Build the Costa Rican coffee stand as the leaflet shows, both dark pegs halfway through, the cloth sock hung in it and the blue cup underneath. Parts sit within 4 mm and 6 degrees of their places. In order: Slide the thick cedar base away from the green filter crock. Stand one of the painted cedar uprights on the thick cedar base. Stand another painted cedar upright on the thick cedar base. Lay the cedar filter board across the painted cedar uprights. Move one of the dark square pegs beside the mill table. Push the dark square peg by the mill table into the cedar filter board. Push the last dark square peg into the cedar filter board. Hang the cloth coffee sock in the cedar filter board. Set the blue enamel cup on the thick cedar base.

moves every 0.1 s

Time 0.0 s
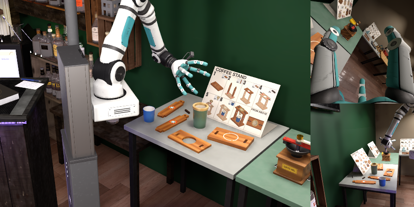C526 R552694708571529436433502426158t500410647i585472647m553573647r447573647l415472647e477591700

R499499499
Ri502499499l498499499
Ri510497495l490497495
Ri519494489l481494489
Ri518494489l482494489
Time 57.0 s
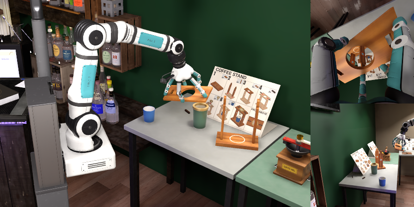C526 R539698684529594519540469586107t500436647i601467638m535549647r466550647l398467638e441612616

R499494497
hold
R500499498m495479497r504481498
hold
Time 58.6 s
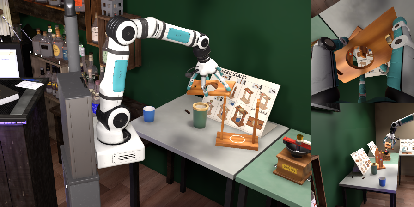C526 R568697698529594519540470587107t500435647i601467638m535549647r466550647l398467638e469612631

B555507500
B555507500
B555507499
B554507499
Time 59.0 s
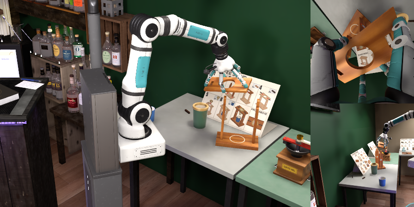C526 R593697711529594519540470587107t500435647i601467638m535549647r466550647l398467638e491612642

Rm498479497r501482498 B552507500
B549507500
B545506500
B540505500
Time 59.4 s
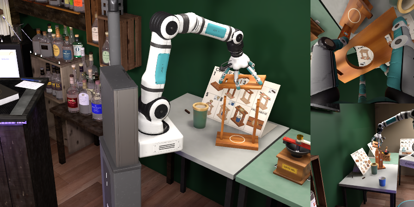C526 R612697720528594519540470587107t500435647i601466638m535549647r466550647l398467638e510612651

B535505500
Rr500482498 B530504500
B524503500
B517502500
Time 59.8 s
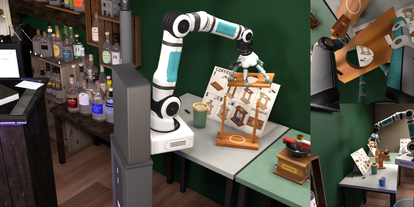C526 R622697726528594519540470587107t500435647i601466638m535549647r465549647l398466638e522612657

B510502500
hold
hold
Rm499479497r499482498
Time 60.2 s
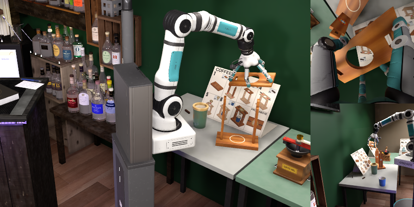C526 R623697726529594519540470587107t500435647i601466638m535549647r465549647l398466638e524612659

hold
hold
hold
R499499499
hold
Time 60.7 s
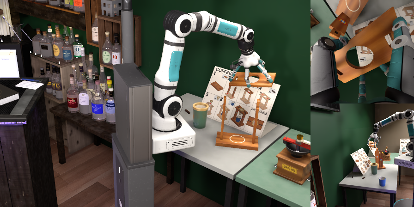C526 R624697727529594519540470587108t500435647i601466638m535549646r465549647l398466638e524612659

hold
R491508486498495502500
R482517473496489504500r498483498
R477519468496487507500
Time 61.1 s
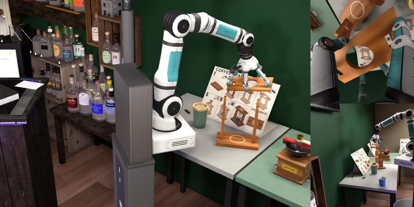C526 R620701721524595518534474590108t500435647i601466638m535549646r465549647l398466638e522612657

R476519470497488510500
R477522474499489511500
R479523479500491511500
R487514488500495507500
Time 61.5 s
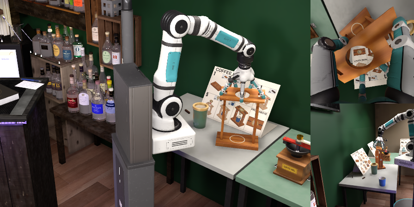C526 R609712710505598519521480596108t500435647i601466638m535549646r465549647l398466638e521611656

R495504495
Rm500478497
hold
R500499499
hold
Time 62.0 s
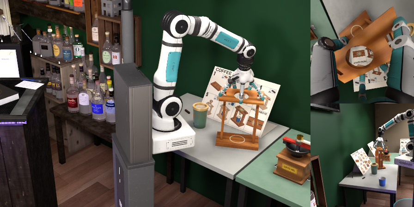C526 R609713709504598519521481596108t500435647i601466638m535549646r465549647l398466638e522612656

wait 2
R500500499
R501502498500499501500
R502503498
R501503498
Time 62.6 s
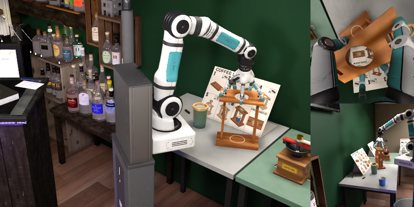C526 R609713709503598519520481596108t500435647i601466638m535549646r465549647l398466638e523612656

R500503500
R500501502
R501500504497500500500t501525497r497483498
R501501504493500501500
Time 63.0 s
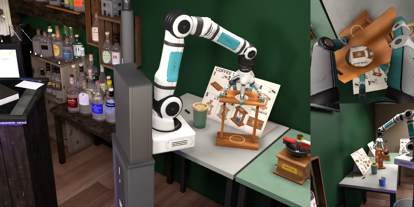C526 R610715710503599517520483596108t500435647i601466638m535549646r465549647l398466638e525612657

R500503502490500502500
R500504500489500503500
R499504499491500502500
R499504498495500501500
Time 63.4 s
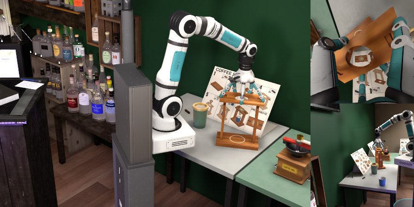C526 R610717711500600503520497598108t500435647i601466638m535549646r465549647l398466638e530613661

R499504498498500500500
R499504497499500500500
R499504498
R499505498
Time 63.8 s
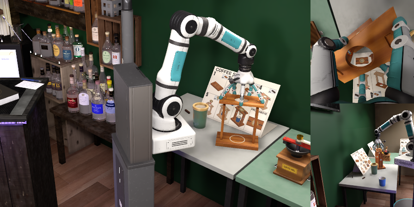C526 R610719710500600500520500598108t500435647i601466638m535549646r465549647l398466638e531613662

R499505499
R499504499
R499504498
R500504498
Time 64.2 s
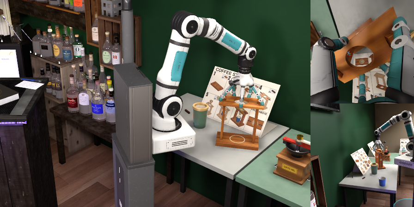C526 R609722710500600500520500598108t500435647i601466638m535549646r465549647l398466638e532614663

R500504499
R499504499
R499503498
hold
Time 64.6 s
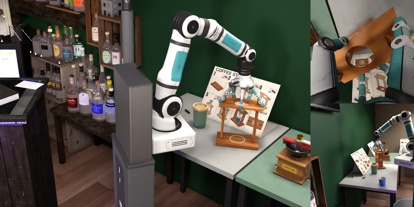C526 R610724710500600500520500598108t500435647i601466638m535549646r465549646l398466638e533614663

hold
Rt501519499i496502503m495486499r501490500l504502503
Rt500506500i498501501m500495500r499496500l502501501
Rt500499500i499500500m501500500r499500500l501500500
Ri499500500m501500500r499500500l501500500
Ri500500501m501500500r499500500l500500501
Rt500499500i499501501m501500500r499501500l501501501
Rt500498500m503502500r498502500l501501501
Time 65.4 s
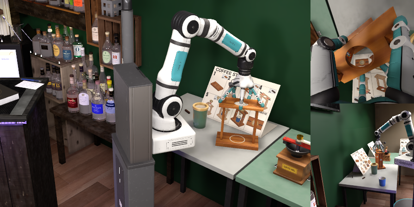C526 R610724710500600500520500598112t500432647i602466638m535551647r464551647l397466637e533614663

Rt500496500i501500499m505505500r495505500l499500499
Rt500497500i505499496m506506500l495499496
Rt500500499i508498494m503503500r497503500l494499496
R499498499t500502500i510497492r500501500l493498495
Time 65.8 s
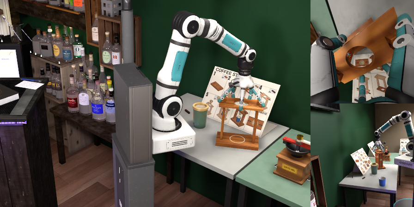C526 R610724710500600500520501598123t500430646i606465635m541556647r460555647l393465634e533614663

R499490499t500499500i506498495m501502500r498502500l494498495
R500479499t500494500m503505500r496505500l497499497
R500469499t500494500m504505500r496505500
R499465498
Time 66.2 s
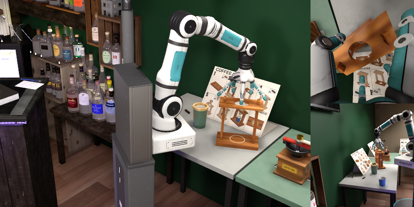C526 R610714710500600500520500598133t500425646i612463630m543560647r456560647l388464630e530613662

R499476498i501500499r499502500
hold
hold
hold
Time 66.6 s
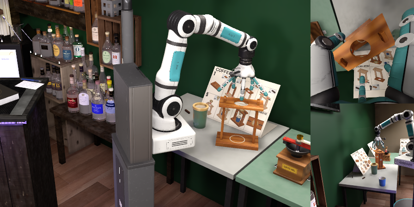C526 R610710710500600500520500598134t500425646i613463629m544561647r456561647l388463629e528613660

hold
Rt500498500i496501503m501502500r499502500l503501503
Rt500493501i488504510m504506501r496506501l512504510
Rt500488500i479507514m507510500r493509500l521507514
Rt500492501i477507514m507510500r493509500l523508514
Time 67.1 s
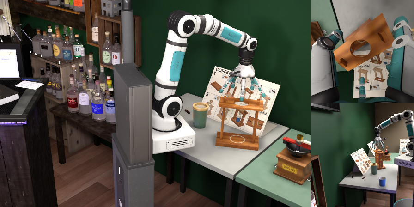C526 R610710710500600500520500598149t500418647i603467637m548567647r452567647l398467638e528613660

Rt500492499l517505508
Rt500496500l509503504
Ri496501502
hold
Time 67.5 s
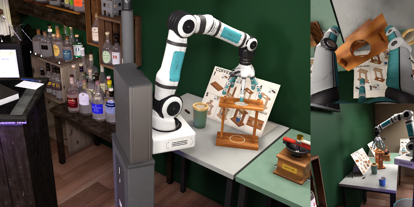C526 R610710710500600500520500598158t500410647i586472646m553573647r447572647l414472646e528613660

R499497501500499500500t500503500i497501501m499498500r501499500l503501501
R497490513503494496500t500506500i494502500m497496500r503496500l506502500
R494484528506488492500t500509500i492503500m495493500r505494500l509503500
R488489542508483489500t500510500i491503500m494492500r506492500l510503500
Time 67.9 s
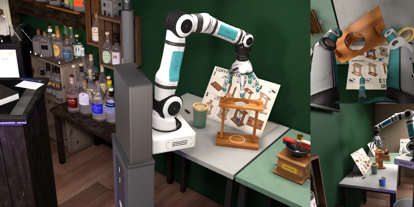C526 R608706719507600506508494599150t500418647i579474647m549567647r451567647l422475647e525612660

R484501551508480488500t500509500i491503500m494492500r506492500l510503500
R480509553508479488500t500507500i490504500m494492500r506492500l510503500
R477513552508480490500t500506500i490504500m494492500r506492500l510503500
R473515549507480491500t500505500i490504500m494492500r506492500l511504500
